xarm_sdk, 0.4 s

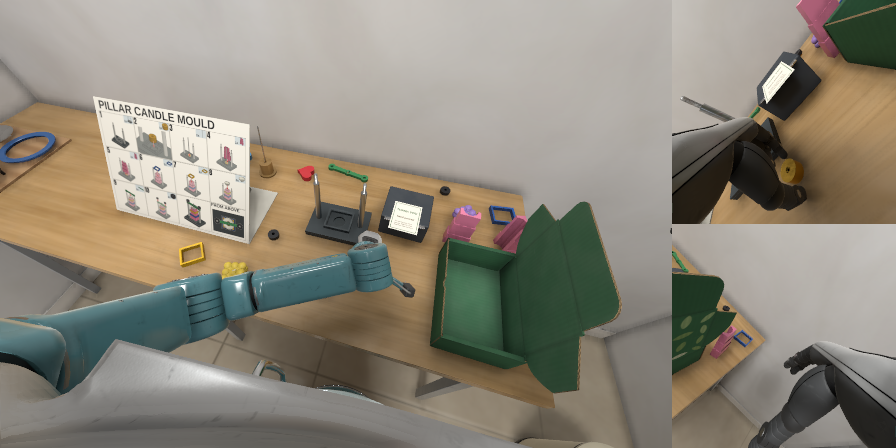R 429 -488 249, 0 0 -100, 100 0 0, 96, tips 15 -12 123, 21 106 124, 4 106 125. L 441 21 21, 3 16 -99, -100 0 -3, 29, tips 15 -16 124, 15 -77 125, 6 -43 74. Base. Head 12 54. Camera 114 16 616, 58 13 -81, 22 -98 0
right.set_servo_cartesian([428.8, -488.4, 249.2, -180.0, -0.1, 90.0])
right.set_gripper_position(850)
right.move_thumb(15.0, -12.0, 123.1)
right.move_index(21.2, 105.6, 124.3)
right.move_middle(4.0, 106.3, 125.3)
left.set_servo_cartesian([441.0, 21.0, 20.8, -178.0, 9.0, -89.8])
left.set_gripper_position(256)
left.move_thumb(15.1, -16.1, 124.4)
left.move_index(15.2, -77.0, 125.3)
left.move_middle(5.8, -43.0, 73.8)
base.move(0.0, 0.0, 0.0)
head.move(12.4, 53.8)

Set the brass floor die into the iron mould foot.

right.set_servo_cartesian([428.8, -488.4, 249.1, -180.0, -0.1, 90.0])
left.set_servo_cartesian([441.1, 22.6, 21.5, -179.8, 0.4, -85.3])
left.set_gripper_position(257)
left.move_thumb(15.1, -16.0, 124.4)
left.move_middle(5.7, -43.3, 73.5)
